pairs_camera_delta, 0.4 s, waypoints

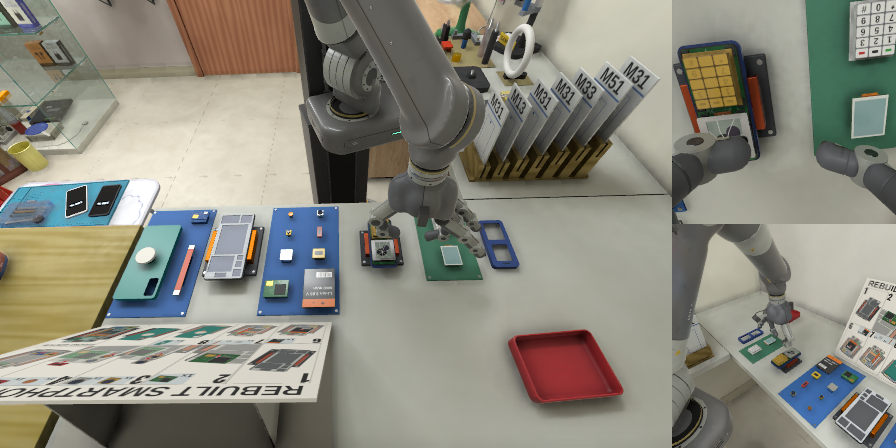R 154 25 610, 7 60 80, 99 9 -15, 47, tips 0 -36 158, 30 124 157, 0 34 160, -30 124 157. Base. Camera 586, -4 -60 -80

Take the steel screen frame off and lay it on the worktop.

position x=-53 y=+13 z=+5 rotation rx=+0.0 ry=-5.6 rz=-7.1 grip=+1 thumb thumb_x=+0 thumb_y=+0 thumb_z=+0 index index_x=+0 index_y=+0 index_z=-1 middle middle_x=+0 middle_y=+0 middle_z=+0 ring ring_x=+0 ring_y=+0 ring_z=-1 | base forward=+0 left=+0 turn_left=+0.0
